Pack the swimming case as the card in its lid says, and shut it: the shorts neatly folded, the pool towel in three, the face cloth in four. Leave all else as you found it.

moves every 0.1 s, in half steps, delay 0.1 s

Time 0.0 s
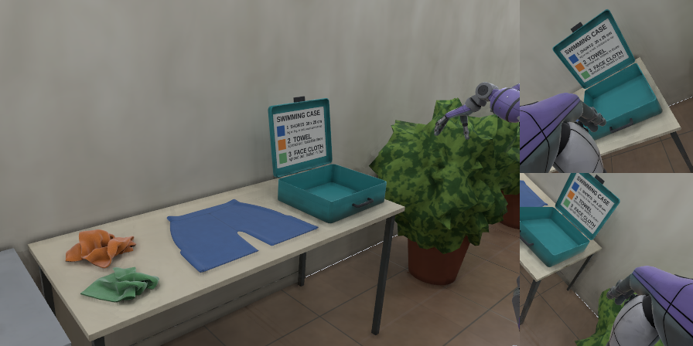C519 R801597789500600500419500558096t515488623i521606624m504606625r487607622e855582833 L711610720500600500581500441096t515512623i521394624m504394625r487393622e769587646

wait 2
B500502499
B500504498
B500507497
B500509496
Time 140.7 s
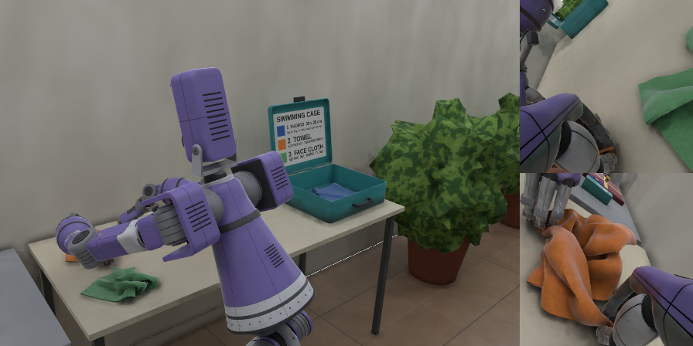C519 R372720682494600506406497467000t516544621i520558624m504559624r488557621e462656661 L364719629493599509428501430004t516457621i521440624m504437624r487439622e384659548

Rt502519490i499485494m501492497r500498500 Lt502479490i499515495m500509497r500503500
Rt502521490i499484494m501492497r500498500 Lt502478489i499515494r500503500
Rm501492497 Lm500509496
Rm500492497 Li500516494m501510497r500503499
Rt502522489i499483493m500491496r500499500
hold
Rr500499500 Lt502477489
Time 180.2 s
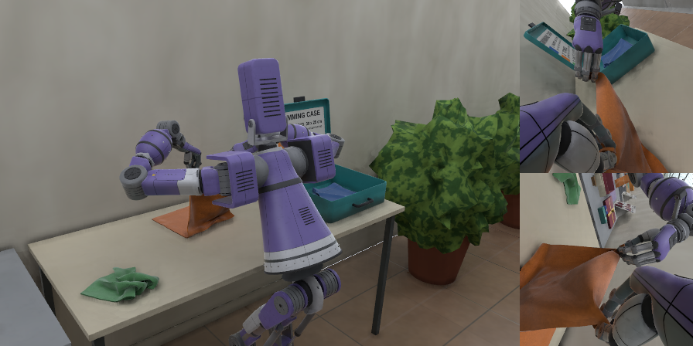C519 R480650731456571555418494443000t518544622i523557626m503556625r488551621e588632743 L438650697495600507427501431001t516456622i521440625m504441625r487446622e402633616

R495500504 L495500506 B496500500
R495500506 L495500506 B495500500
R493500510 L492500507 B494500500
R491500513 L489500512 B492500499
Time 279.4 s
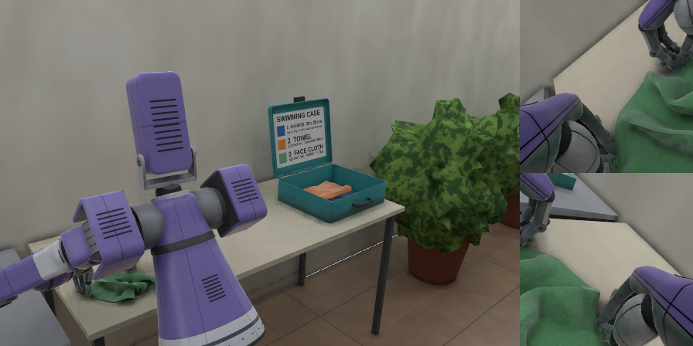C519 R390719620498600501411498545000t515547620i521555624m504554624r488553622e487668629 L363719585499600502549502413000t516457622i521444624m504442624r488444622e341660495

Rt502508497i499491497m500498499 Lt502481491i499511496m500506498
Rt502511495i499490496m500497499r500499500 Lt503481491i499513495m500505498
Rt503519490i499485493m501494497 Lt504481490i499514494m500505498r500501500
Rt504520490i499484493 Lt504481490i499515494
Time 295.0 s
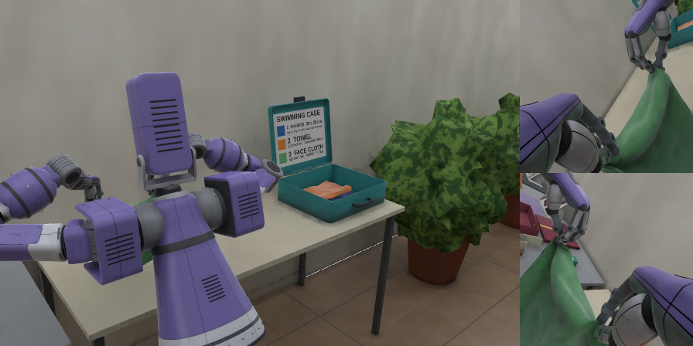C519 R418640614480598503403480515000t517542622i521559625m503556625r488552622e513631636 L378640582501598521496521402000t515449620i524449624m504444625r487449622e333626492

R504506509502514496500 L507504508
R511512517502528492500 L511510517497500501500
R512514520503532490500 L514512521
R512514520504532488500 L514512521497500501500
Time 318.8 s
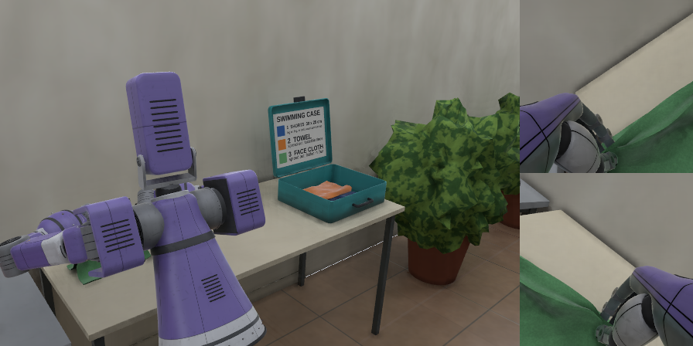C519 R384702650498600502432497573003t517543622i520561626m503560626r487554622e478648637 L350702618498600502568503427002t517457622i522439626m504440626r487446621e342653527

R509442505499506497500t502524488 L502442510498506499500
R510442503498506499500 L503442511497504496500t502475488
R508442502498504499500 L503440511497504496500
R507448504499504497500 L502446510498506499500i498521492
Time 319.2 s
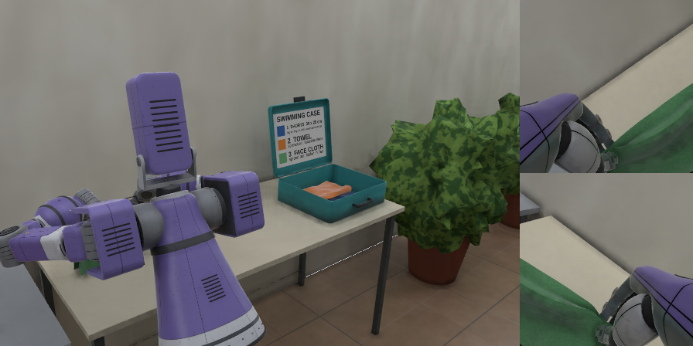C519 R386690651499600501435499576003t517543622i520561626m503560626r487554622e479641639 L351690620499600501565501424002t517457622i521439626m505441626r487447622e341647529

R504468502 L502468505m500512494r500501500
R500486500498502499500 L499488502t502475487
Lm500512494
hold
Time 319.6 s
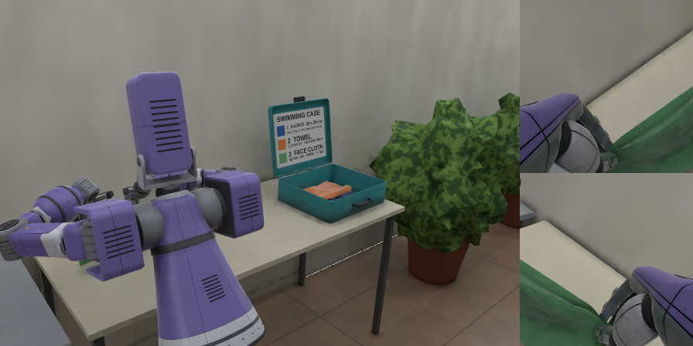C519 R387682651500600500437500577003t517543622i520561626m503560626r487554622e479638640 L351682621500600500563500422002t516457622i518439626m504441626r487448622e340643531

hold
hold
hold
hold
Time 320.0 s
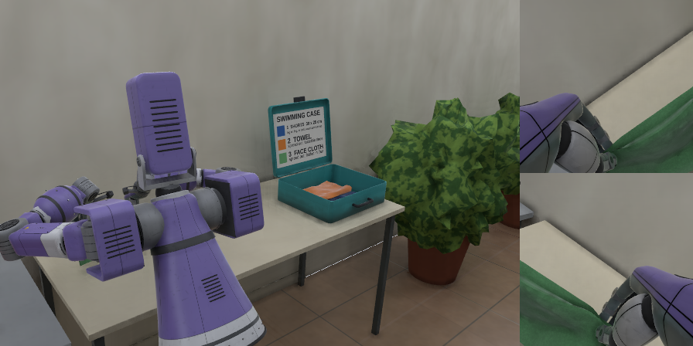C519 R387682651500600500437500577003t517543622i520561626m503560626r487554622e479638640 L351682621500600500563500422002t516457622i518439626m503441626r487448622e340643531

hold
hold
hold
hold
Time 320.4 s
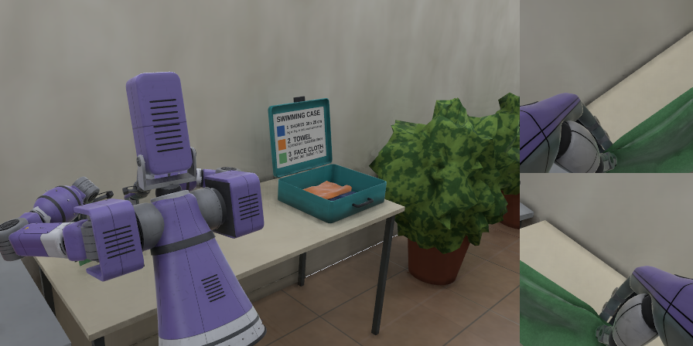C519 R387682651500600500437500577003t517543622i520561626m503560626r487554622e479638640 L351682621500600500563500422002t516457622i518439626m503441626r487448622e340643531

hold
hold
hold
hold
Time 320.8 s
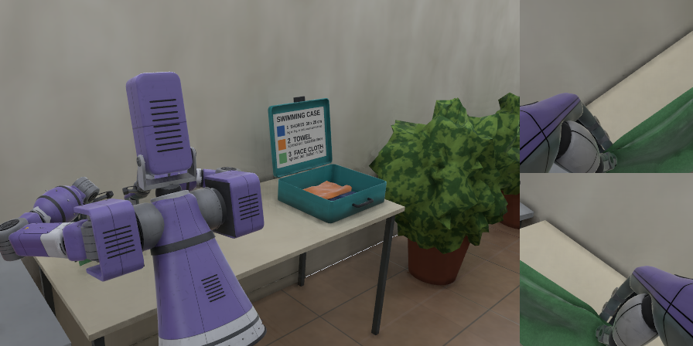C519 R387682651500600500437500577003t517543622i520561626m503560626r487554622e479638640 L351682621500600500563500422002t516457622i518439626m503441626r487448622e340643531

hold
hold
hold
hold
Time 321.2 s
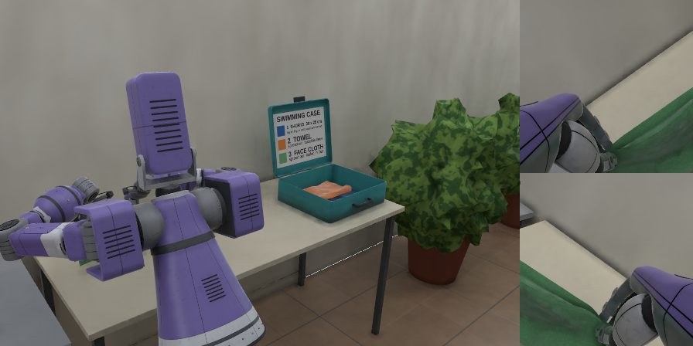C519 R387682651500600500437500577003t517543622i520561626m503560626r487554622e479638640 L351682621500600500563500422002t516457622i518439626m503441626r487448622e340643531

hold
hold
hold
hold
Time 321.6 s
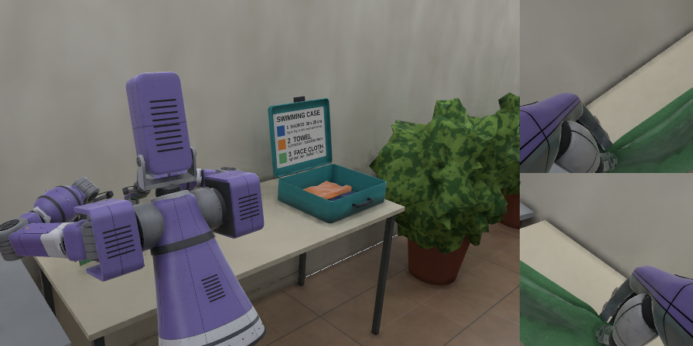C519 R387682651500600500437500577003t517543622i520561626m503560626r487554622e479638640 L351682621500600500563500422002t516457622i518439626m503441626r487448622e340643531

hold
hold
hold
hold
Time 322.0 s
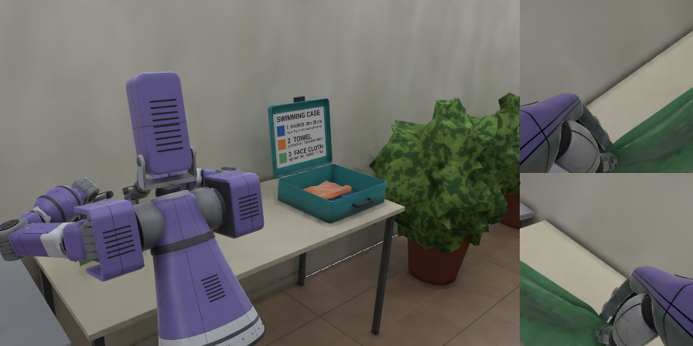C519 R387682651500600500437500577003t517543622i520561626m503560626r487554622e479638640 L351682621500600500563500422002t516457622i518439626m503441626r487448622e340643531

hold
hold
hold
R518502478 L518502478
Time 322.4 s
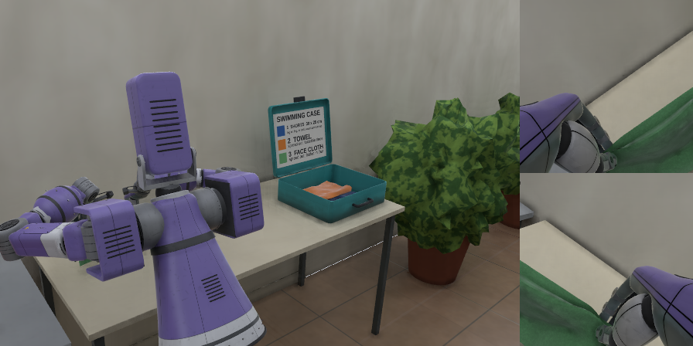C519 R387682651500600500437500577003t517543622i520561626m503560626r487554622e479638640 L351682621500600500563500422002t516457622i518439626m503441626r487448622e340643531

R536502456e530498502 L535502457e490500475
R543502448e535498502 L543502446
R543500448e531500500 L542500445
R543504448e530504499 L541504447
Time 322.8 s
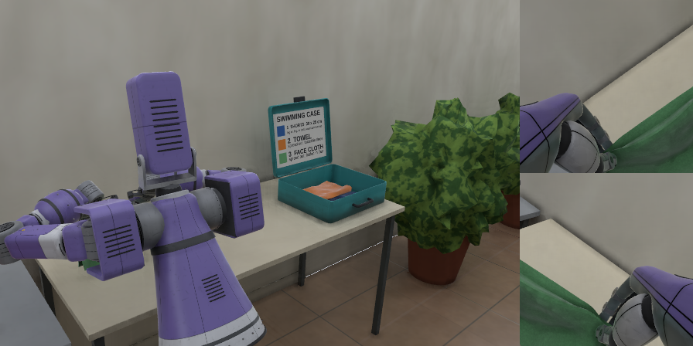C519 R394683642500600500437500577003t517543622i520561626m503560626r487554622e483638640 L358683612499600501563501422002t516457622i518439626m503441626r487448622e339644527

R543504448e527502500 L542502449
R543504448 L543504448
R543502448 L543504446
R540502449 L540502449
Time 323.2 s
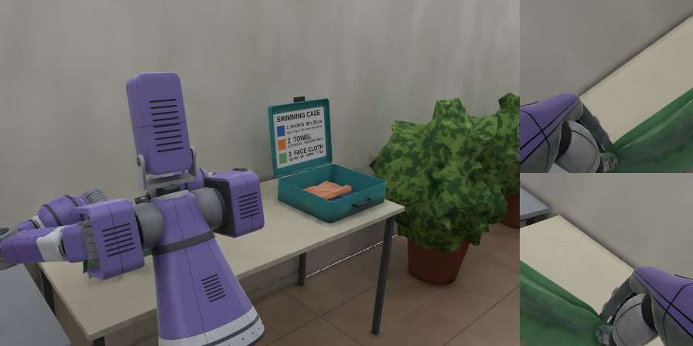C519 R404683631500600500437500578003t517543622i520561626m503560626r487554622e490639640 L367683601500600501563501422002t516457622i518439626m503441626r487448622e338645522

R538506452 L537506454
R518524478 L518524478
R495542504 L495542504
R478546525e493514496 L478548525e503512499
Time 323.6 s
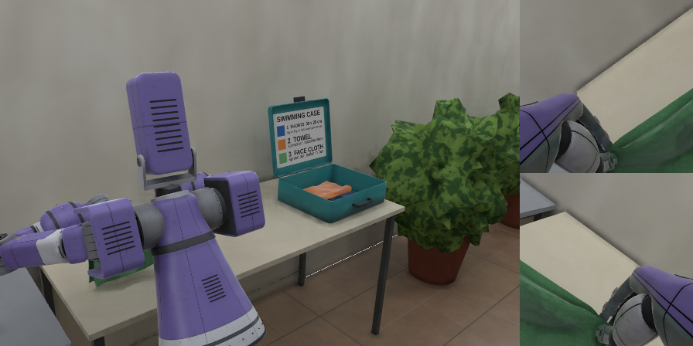C519 R409687624500600500437500578003t517543622i520561626m503560626r487554622e493641639 L373687594500600500563501422002t516457622i518439626m503441626r487448622e338648519

R472544533e487510498 L472542533
R470540536 L471538535
R472540537 L471540535
R472540537 L472540537
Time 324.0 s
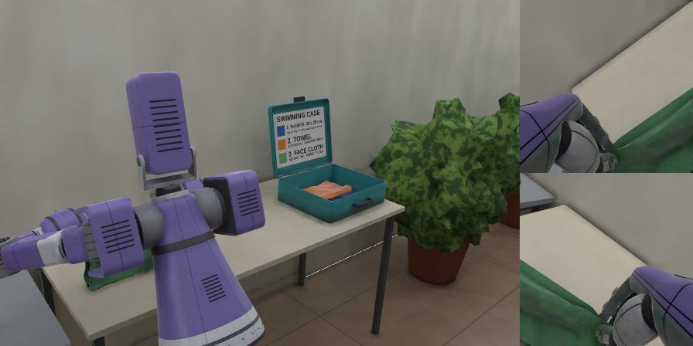C519 R403696631501600500437501577003t517543622i520561626m503560626r487554622e490644639 L367696601500600500563500423002t516457622i518439626m503441626r487448622e339650519

R471538535 L470540536
R471534535500500500500 L471536535498500499500
R471530535498500499500 L471530535497500496500
R473528536496500498500 L471526535
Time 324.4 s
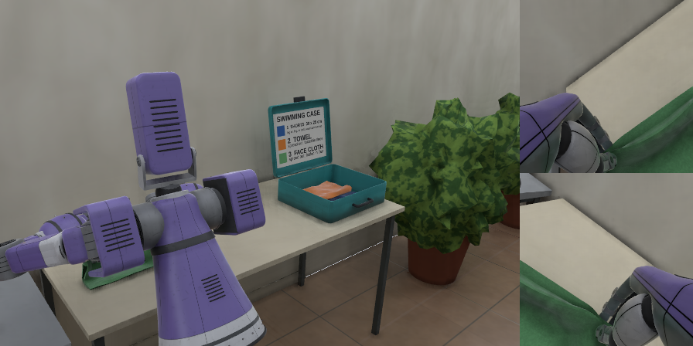C519 R397704638501600499437502577003t517543622i520561626m503560626r487554622e487648638 L361704608501600498563498422002t516457622i518439626m503441626r487448622e340654522

R474528534496500498500e476502499 L472528533499500497500e508502520
R474528534496500498500 L472528533496500498500e508500524
R472526533496500498500 L474526534496500498500i502521491e510502525
R476524528496500495500 L476524528496500495500
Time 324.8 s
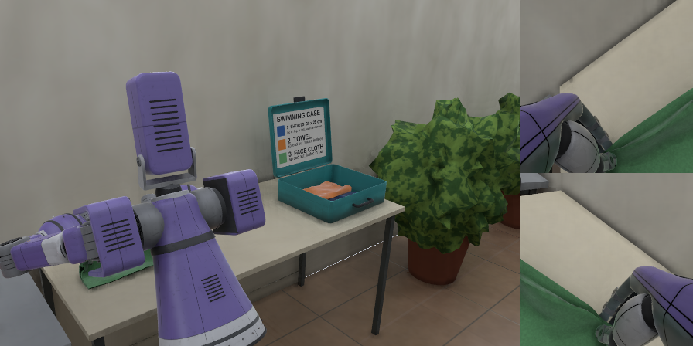C519 R391710645503600496437505577003t517543622i520561626m503560625r487554622e481649637 L355710616503600496563495422002t516457622i518440626m503441626r487448622e342654526

R478520525494500495500 L480522526492500494500
R481518524492500494500 L481520524492500494500r500501500
R484518523492500494500 L482518522494500495500t501474487
R488512514 L488510514496500495500
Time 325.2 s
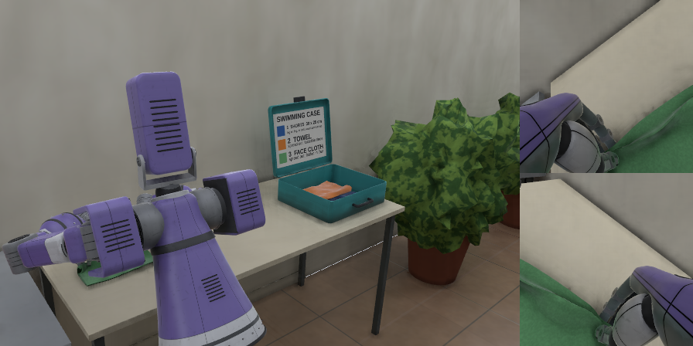C519 R387715651508599490437513577003t517543622i520561626m503560625r487554622e475650636 L351715621507599490562488423002t518458623i523440626m504441626r487448622e345655532

hold
hold
hold
hold
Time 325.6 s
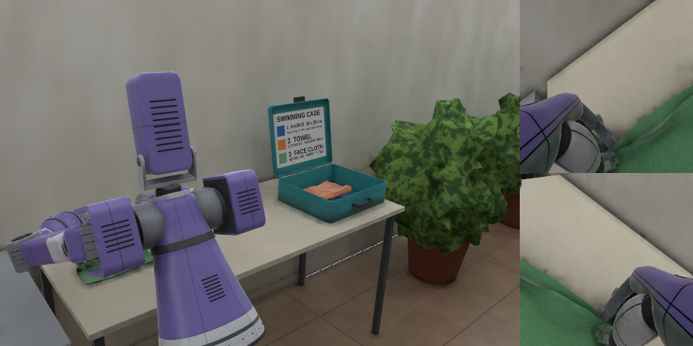C519 R386716652509599489437514576003t517543622i520561626m503560625r487554622e472650636 L350716622509599489562486423002t518458623i523440626m504441626r487449622e346655534

hold
R499500502t501519491i500483493m501491496 L499500502502500501500t501476489i497519493m501512495r500499500
R497500505t501517493i500484495m501492497 L495500504t499488495i497511496m501507497r500496500
R495500506t500511496i500488496m501494498r500501499 L495500506t497503500i497503498m500501498r500492500
R495500506502502501500t499499500i499495498m500498499r500505499 L495500506502500501500t497507501i498501499m500500499
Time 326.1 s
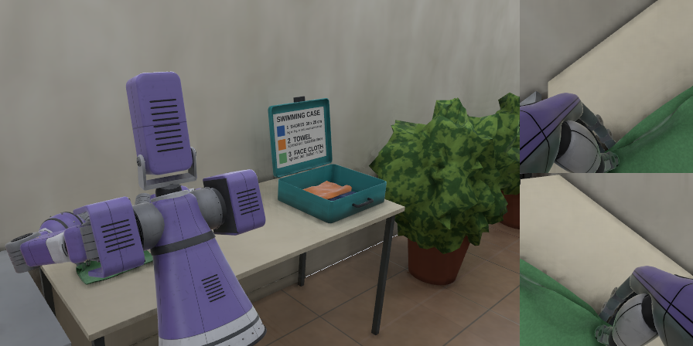C519 R386716652509599489437514576003t517542622i521560626m504560626r487554622e472650636 L349716623509599490562486423003t518459623i522440626m504441626r487446622e346655534

R495500504t498490501i500502499m500502499r500508499 L497500505t497512502i499497499m500496499r500492500
R495500504502500501500t498491502i500500499m500501500r500506500 L495500504i500498500m500497500r500496500
R495500504t498487502i500506500m500506500r500508500 L495500504501500503500t498511501i500494500m500494500r500493500
R495500504501500503500t499493501i500504500m500503500r500504500 L495500504t500502500i500498500m500498500r500498500
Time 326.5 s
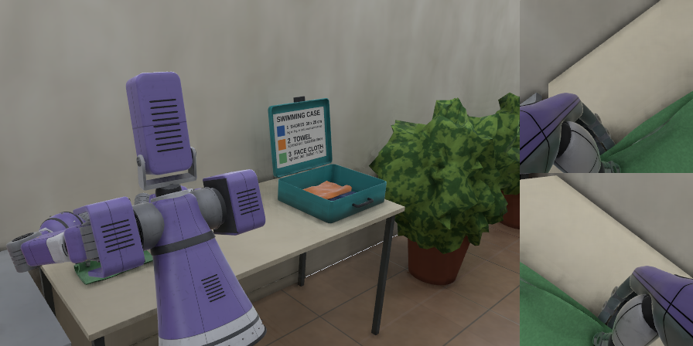C519 R385716654508599491437513577013t516533624i521561625m504562625r487561621e471651635 L348716624508599490562487423017t515470625i521438625m504438625r487438622e346655535

R495500504t500493500i500507500m500506500r500507500 L497500505502500501500t500504500i500494500m500494500r500494500
R497500505502500501500t500499500i500501500m500501500r500502500 L495500506t501499500i500498500m500498500r500498500
R495500504t500495500i500506500m500506500r500506500 L495500506502500501500t500505500i500494500m500494500r500493500
R495500506502500501500t500498500i500502500m500502500r500502500 L495500506t500501500i500499500m500499500r500498500
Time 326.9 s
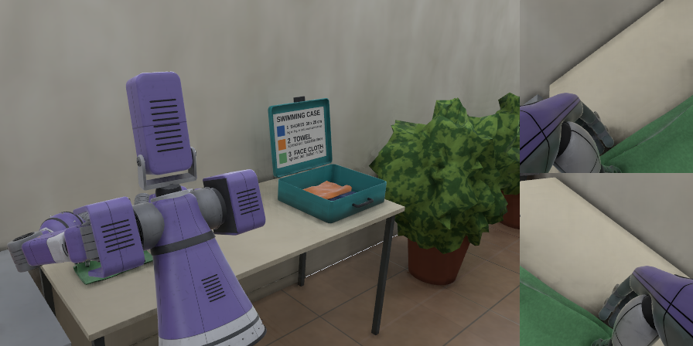C519 R384716655507599491437511577025t515526625i521567625m504567625r487568621e471651635 L347716625507599491563489423025t515473625i521433625m504433625r487433622e347655536

R493498510504500502500t500494500i500507500m500507500r500506500 L493498510504500502500t500507500i500494500m500494500r500494500
R488496514503500504500t500498500i500501500m500502500r500502500 L488496514503500504500t500501500i500499500m500499500r500499500
R486494518503500504500t500494500i500506500m500506500r500506500 L487496516503500504500t500506500i500494500m500494500r500494500
R487492516504500502500t500498500i500501500m500502500r500502500 L488492514504500502500t500501500i500499500m500499500r500499500
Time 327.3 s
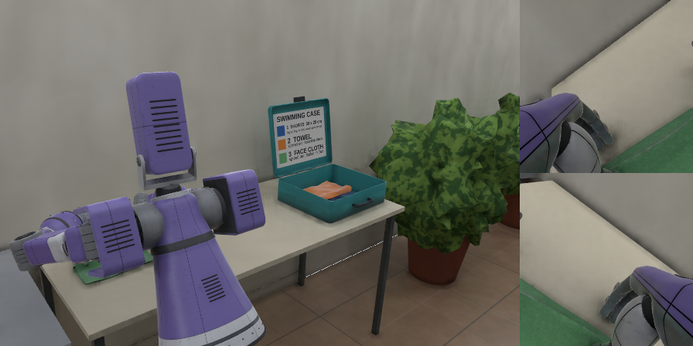C519 R382715657505600493437509577035t515522625i521572625m504572625r487573621e469651635 L345715627505600493563491423034t515478625i521429625m504429625r487428622e347655537

R494478508505500503500t500494500i500506500m500506500r500506500 L494478508505500503500t500506500i500494500m500494500r500494500
R497462501504500505500t500498500i500501500m500501500r500501500 L499462502504500505500t500501500i500499500m500499500r500499500
R501454498503500504500t500494500i500506500m500505500r500505500e512476511 L502454496503500504500t500506500i500494500m500494500r500494500e488476494
R505454496504498502500t500498500i500502500m500501500r500501500e515476510 L503454495504502502500t500501500i500499500m500499500r500499500
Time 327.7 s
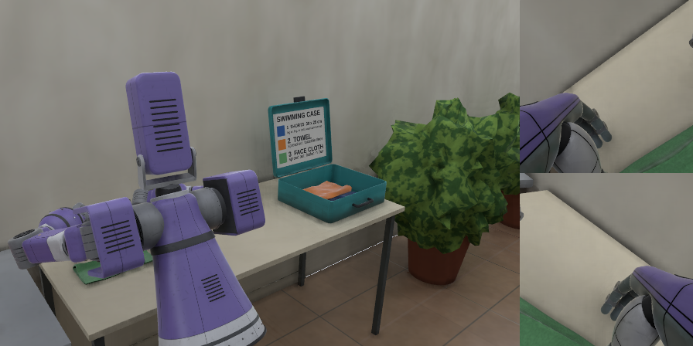C519 R380710659503600496437505577044t515517625i521576625m504577625r487577621e469649635 L344710629503600496563495422042t515482625i521424625m504424626r487423622e347654537

R516458490504486502500t500496500i500504500m500504500r500504500e529478513 L505458482504512502500t500505500i500495500m500495500r500496500
R526464484501476503500t500498500i500501500m500502500r500502500e547480513 L509464469502524501500t501501500i500499500m500499500r500499500
R532466481501470503500t500498500i500502500m500503500r500503500 L509464464502530501500t501504500i500497500m500497500r500497500
R531464480501468503500t500498500i500502500 L509466464502530501500t500502500
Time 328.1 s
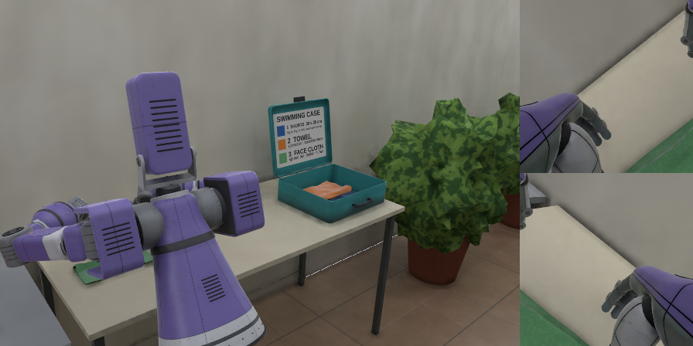C519 R384701656501600498428502569051t515514625i521580625m504580625r487581621e475644638 L345701625501600498553498415050t515485625i521421625m504420626r487420622e342649532

R531466480500468500500 L510466463502532501500t500502500i500498500
R531466482500470500500m500501500 L510466463501532498500t500502500m500499500r500498500
R532466481499470502500 L509466464501530498500i500499500r500499500
R532466481499468502500t501499500i500501500m500501500r500501500 L509464464502530501500i500499500m500499500r500499500
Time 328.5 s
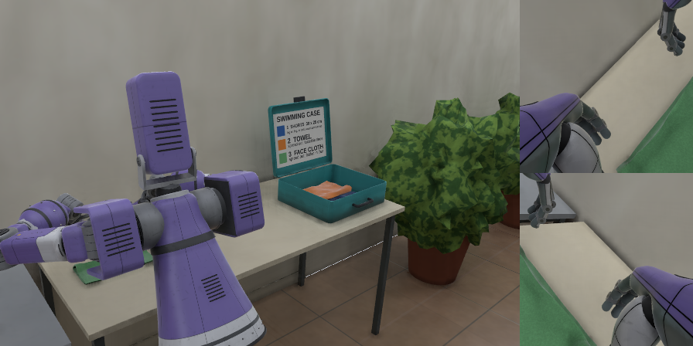C519 R391693652501600500414501551055t514512625i521582625m504582625r487582621e486641640 L348694616501600499532499405054t515488625i521419625m504419626r487418622e338645521

R531464480501468503500 L510464463502532501500i500499500
R531464480501470503500m500501500r500502500 L508466462503532499500i500499500m500499500r500499500
R532466481499470502500t500499500 L508466462501530498500i500499500
R529470483500472500500 L508468466500528500500
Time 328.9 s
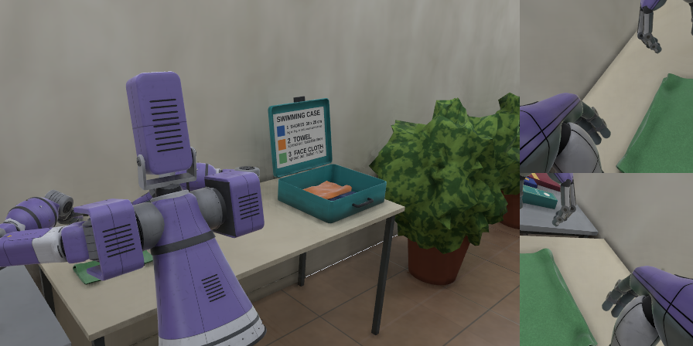C519 R398686648499600501404499529056t515511625i521582625m504583625r487583621e496637640 L350686608500600502509502400056t515489625i521418625m504418626r487417622e335641511

R518480491500482500500 L506480480500518500500
R506492496 L502494492
L500500500
hold
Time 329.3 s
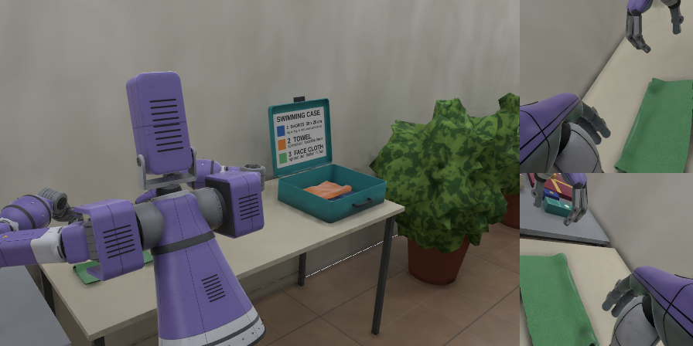C519 R401682646498600501402498519057t515511625i521582625m504583625r487584621e500635639 L351682605500600502499502400056t515489625i521417625m504418626r487417622e334639507

R500500500500500500500
hold
R493508496500494500500 L501494494502498501500
R481522488500482500500e483504503 L500484482503494499500
R473532482500474500500e471508503 L499474475503492499500
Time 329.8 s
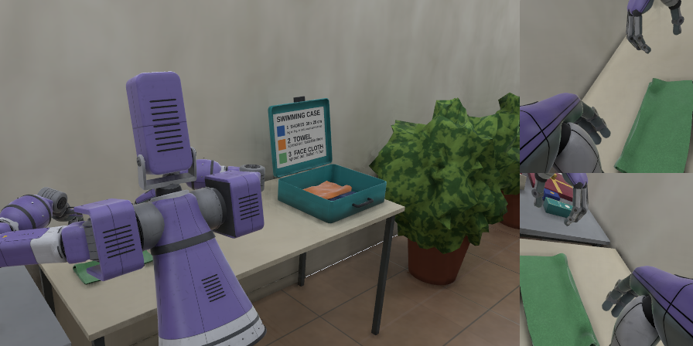C519 R400683646498600500401498517057t515511625i521582625m504583625r487584621e500635639 L351682604500600502499502400056t515489625i521417625m504418626r487417622e334639506

R470532480500472500500 L500472473504492500500
R471534478500470500500 L500472473504492502500e498480470
R470532480499470502500 L501472476504492502500
R470534480499470502500 L499470475504492500500
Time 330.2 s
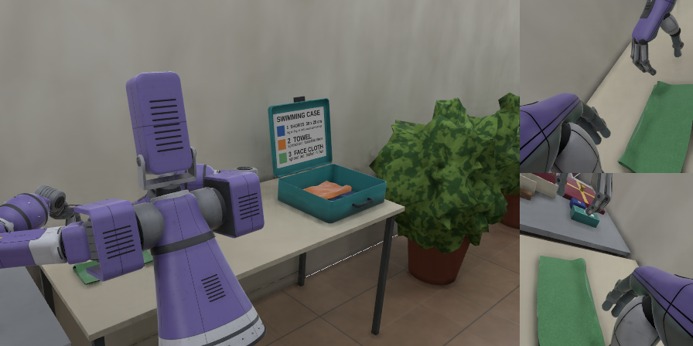C519 R394690641499600500400499496057t515511625i521582625m504583625r487584621e493638640 L351676599499600505505505400056t515489625i521417625m504418626r487417622e334636500

R470534480500472500500 L500470473504490500500
R470532480500472500500 L500470473503490499500
R472532481500472500500 L500472473503492499500
R472532481500472500500 L500472473504492500500
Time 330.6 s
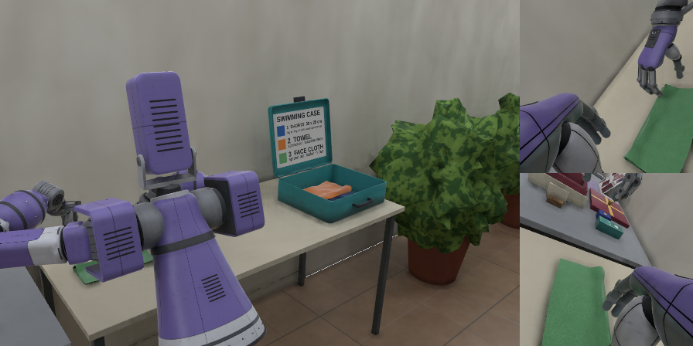C519 R388697637498600499403498475057t515511625i521582625m504583625r487584621e484643639 L351669593499600508512508401056t515489625i521417625m504418626r487417622e334633494

R470534480499472502500 L502472474504492502500
R470532480499472502500 L501472476502492501500
R470534480502470501500 L499472475503492499500
R470532480502470501500 L500472473504492500500
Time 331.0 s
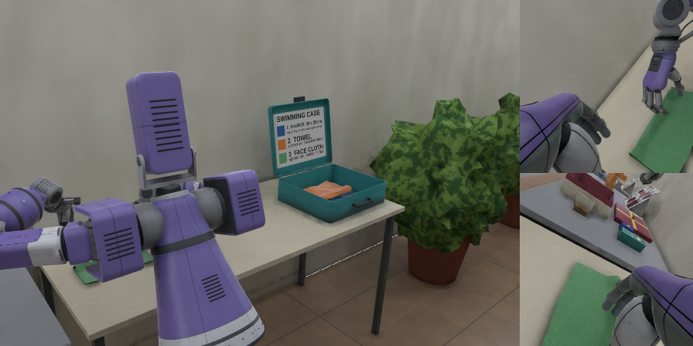C519 R381704633498600498411497455057t515511625i521582625m504583625r487584621e475648637 L351663588497599511518511402056t515489625i521417625m504418626r487417622e334631488

R470534480500472500500 L500472473504492500500
R478532486500478500500 L501478480503494499500
R489530495 L500490491
R498530499e493508496 L501498498500498500500
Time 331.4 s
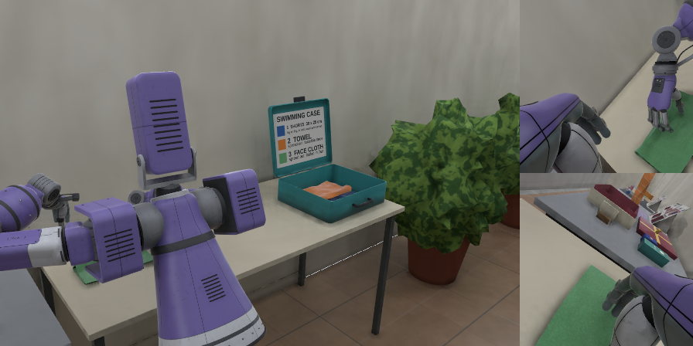C519 R375711629498600498422497437057t515511625i521582625m504583625r487584621e464652633 L351658583497599514524514404056t515489625i521417625m504418626r487417622e335629482

R502528501e497506496
R500522500
R498516499
R500512500
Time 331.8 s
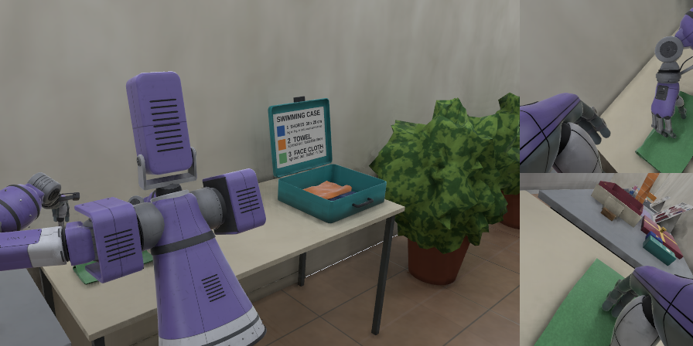C519 R375717629498600498422497437057t515511625i521582625m504583625r487584621e463654631 L351657582497599514525514404056t515489625i521417625m504418626r487417622e336628482

R500510500
R502510501
hold
Ri500501500
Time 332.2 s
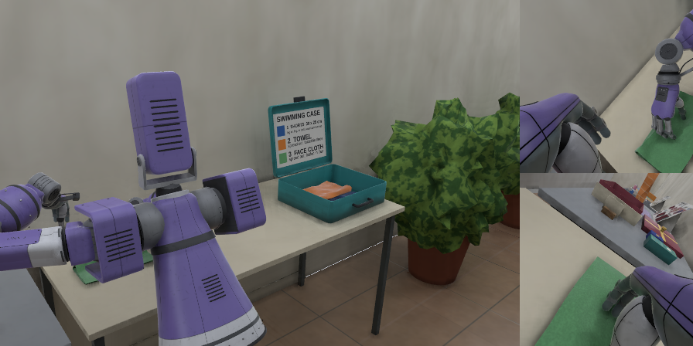C519 R375718629498600499422498437057t515510624i521582625m504583625r487584621e462655631 L351657582497599514525514404056t515489625i521417625m504418626r487417622e336628482

Rt499501500
hold
Ri499501501
Rm501501500
Rt500504500i500498500m500499500r500495500
Rt500511499i500493499m500497499r500493500
Rt501519497i500489498m500494499
R501508498t501523496i500488498m500493499r500496500
R501506498i500490499m500493500r500495500
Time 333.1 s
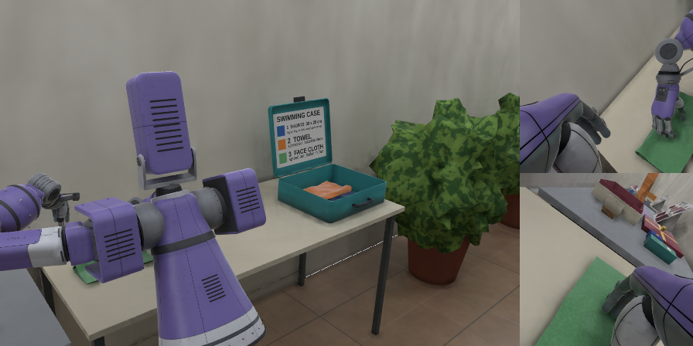C519 R375718629498600499422498437046t515517624i521577625m504580624r487578621e462655631 L351657582497599514525514404056t515489625i521417625m504418626r487417622e336628482

Rt500506500i500494500m500495500r500494500
Rt500499501i500498500
Rt499492503i500503501m500500501r500501500
Rt499488502i500505501m500502501r500503500
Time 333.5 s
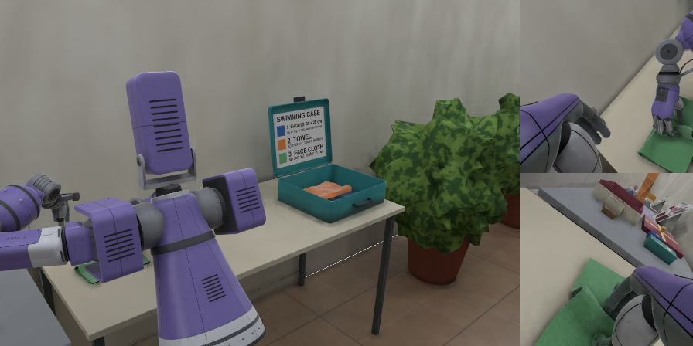C519 R375718629498600498422497437025t516532622i521569624m504573624r487572621e462655631 L351657582497599514525514404056t515489625i521417625m504418626r487417622e336628482

Rt499488502i500506501r500504500
Ri500503501m500500501r500501500
Rt499493502m500499501
Rt500498501m500501500r500496500
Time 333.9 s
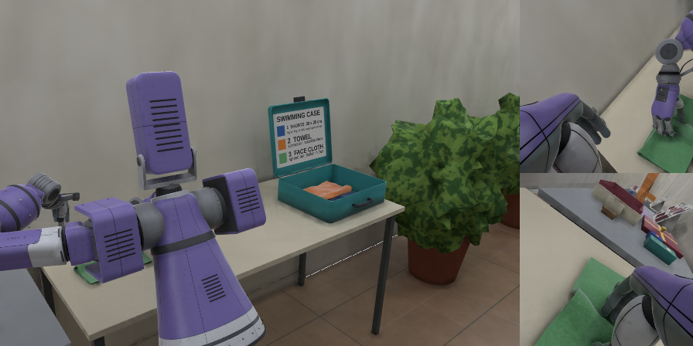C519 R375718629498600498422497437037t515523624i521574625m504575625r487575621e462655631 L351657582497599514525514404056t515489625i521417625m504418626r487417622e336628482

Rt500508499i500496499m500498499r500494500
Rt501519496i500490498m500495499
Rt503529491i500484496m500492498
Rt503528490i500484496m500491498r500498500
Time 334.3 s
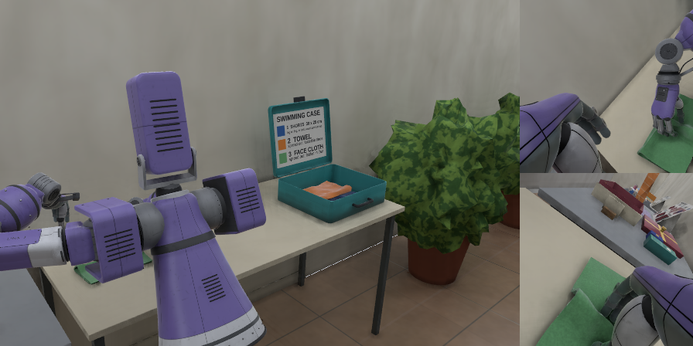C519 R375718629498600498422497437029t515528623i521570625m504573624r487570621e462655631 L351657582497599514525514404056t515489625i521417625m504418626r487417622e336628482

R503504499499500502500i500487496m500492498r500496500
Ri499487497m500493499r500496500
R502504501t502515494r500496500
Rt502517493i499485496m500493499r500497500
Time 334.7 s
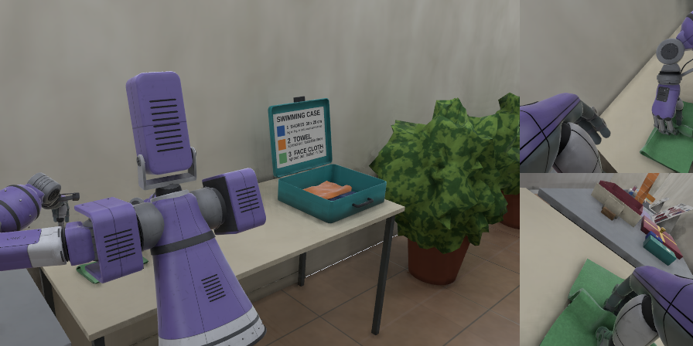C519 R375718629497600498423496437010t516541620i521564624m504567624r487566621e463655631 L351657582497599514525514404056t515489625i521417625m504418626r487417622e336628482

Rm500493498r500497500
Rt502519492i500484495m501492498r500497500
Rr500497500
Rt502520491i500484495m501492498
Rt502521490i499483494m500491497r500498500
hold
Rr501498500
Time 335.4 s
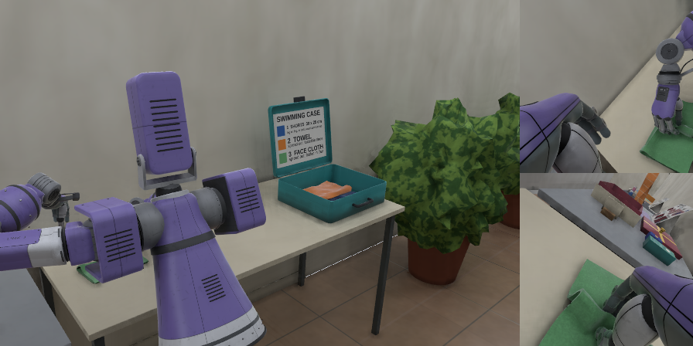C519 R375718629497600498423496437008t516540621i521563625m504564624r487561622e463655631 L351657582497599514525514404056t515489625i521417625m504418626r487417622e336628482

Rt502522490
R502506501498500499500
hold
R502506501500500500500i500482494
hold
Rm500491497r500498499
